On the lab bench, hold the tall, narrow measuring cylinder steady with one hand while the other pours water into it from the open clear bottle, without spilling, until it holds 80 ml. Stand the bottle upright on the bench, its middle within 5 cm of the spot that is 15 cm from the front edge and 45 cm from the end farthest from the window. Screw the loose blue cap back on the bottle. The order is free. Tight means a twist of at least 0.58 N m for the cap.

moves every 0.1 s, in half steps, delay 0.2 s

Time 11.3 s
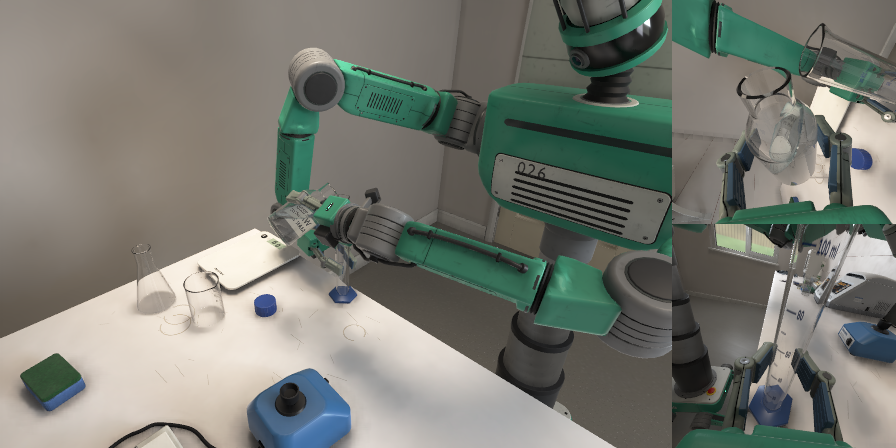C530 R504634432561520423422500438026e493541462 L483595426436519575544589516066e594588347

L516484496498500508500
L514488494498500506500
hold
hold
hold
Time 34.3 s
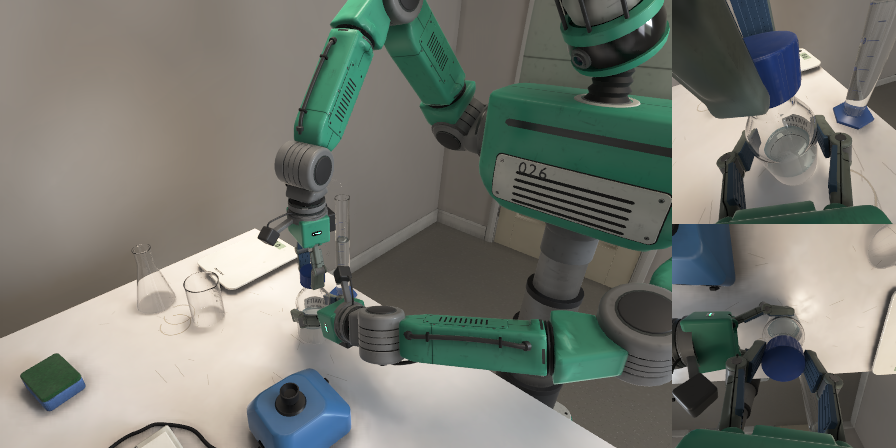C530 R488619404500600500455500589045e525505452 L488640404447540575581500558066e598600344

R504504501
R504504501
R504504501
R504504501
R504502501
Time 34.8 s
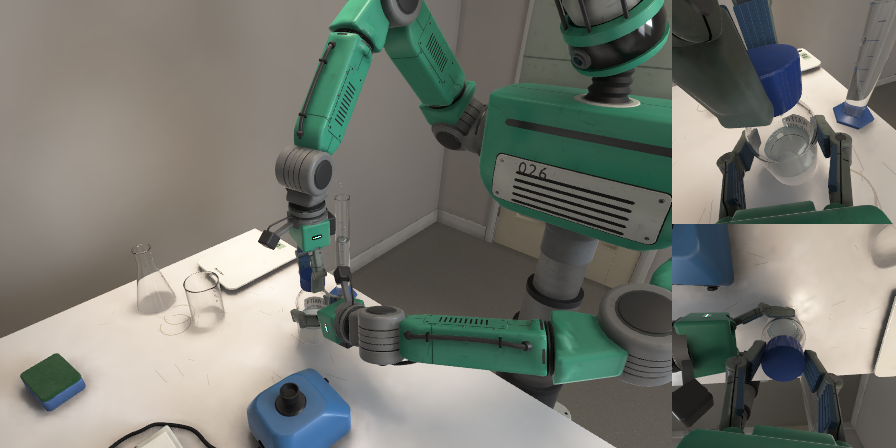C530 R488621403500600500455500589045e525505451 L488640404447540575581500558066e598600344

R504502501
hold
R504504501
hold
R504502501500500500500
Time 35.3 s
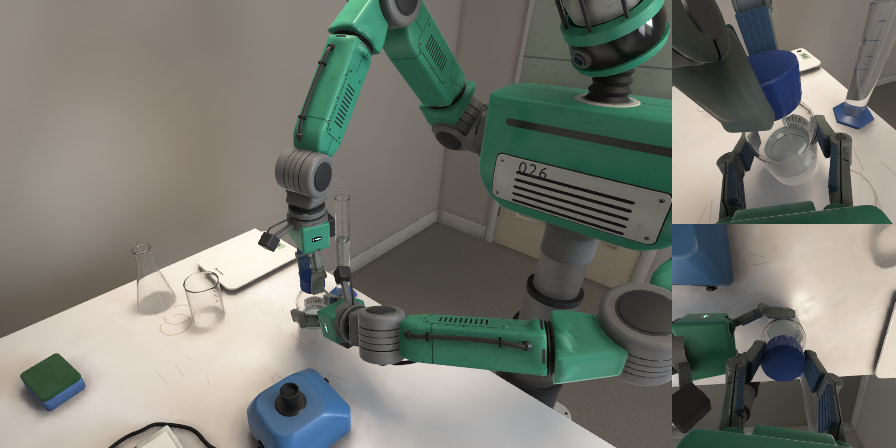C530 R488622403500600500455500589045e524506451 L488640404447540575581500558066e598600345

R506502502
hold
R504502499
hold
R503504499
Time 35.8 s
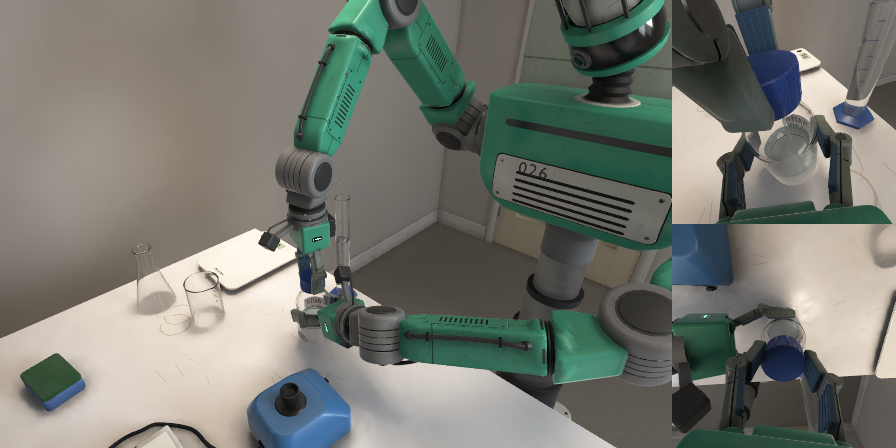C530 R488622403500600500455500589045e524506451 L488640404447540575581500558066e598600345

R502502501
hold
R503502503
hold
hold
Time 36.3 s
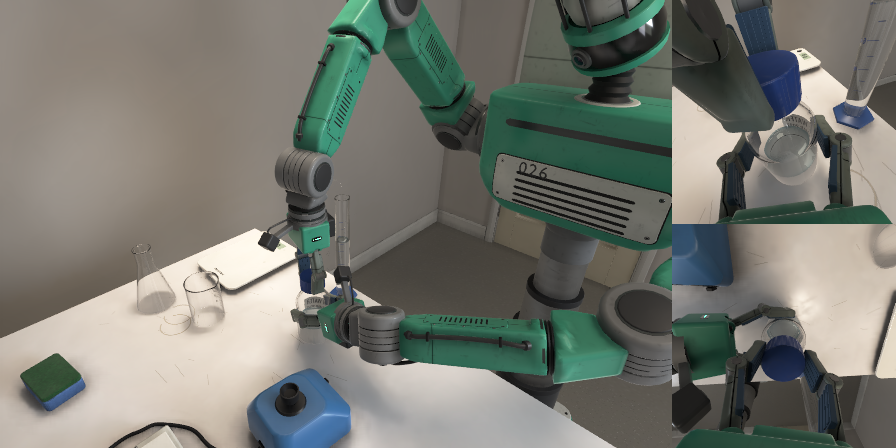C530 R488622403500600500455500589045e524506451 L488640404447540575581500558066e598600345

R505502506
R505504504
R507502504
R508504502
R508504500
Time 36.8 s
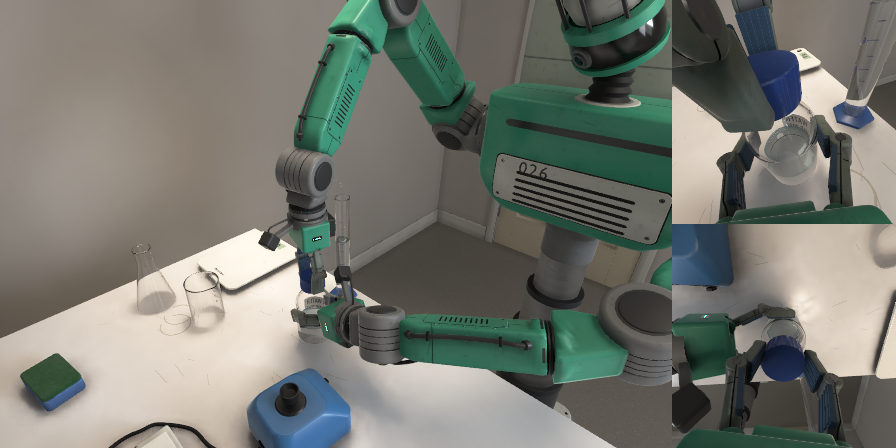C530 R488622404500600500455500589045e524506451 L488640404447540575581500558066e598600345

hold
R506502500
R507504498
R505504497
R505502497
